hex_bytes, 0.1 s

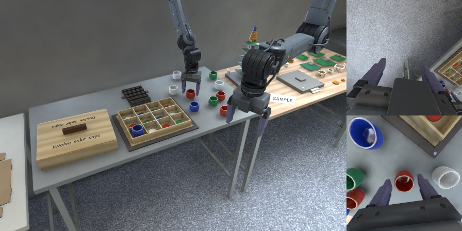R 92 723 1160, 0 100 0, -95 0 32, 66. L 223 502 607, 0 100 0, -78 0 62, 94. Base. Camera 770, 0 61 79, 100 0 0

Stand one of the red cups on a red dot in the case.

800800800800800800B7F800800800800800800000800800800
